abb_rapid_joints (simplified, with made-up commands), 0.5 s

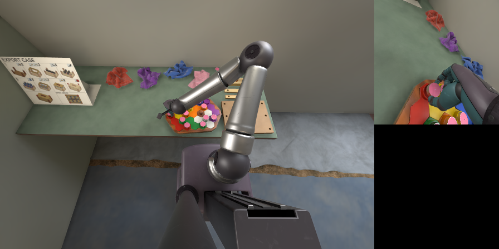R joints 13 62 57 123 49 -43 -79, 409 268 78, 0 0 -100, 83 56 0, 20, tips 15 22 125, 15 70 125, 7 44 66, -10 41 59, -22 40 54. Torso joints 704. Base. Camera -4 150 797, 41 0 -91, 0 -100 0
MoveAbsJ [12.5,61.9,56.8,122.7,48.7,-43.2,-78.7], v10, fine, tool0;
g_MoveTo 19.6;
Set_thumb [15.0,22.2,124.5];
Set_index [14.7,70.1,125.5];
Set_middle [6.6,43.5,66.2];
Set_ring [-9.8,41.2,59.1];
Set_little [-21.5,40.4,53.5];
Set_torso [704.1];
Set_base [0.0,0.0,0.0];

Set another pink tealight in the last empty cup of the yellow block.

MoveAbsJ [12.2,62.3,56.5,122.2,48.4,-43.1,-78.8], v10, fine, tool0;
g_MoveTo 5.1;
Set_thumb [15.2,27.7,123.7];
Set_index [16.0,64.9,124.8];
Set_middle [6.6,43.5,66.1];
Set_ring [-9.9,41.4,59.0];
Set_little [-21.3,40.5,53.4];
Set_base [0.1,0.0,0.0];
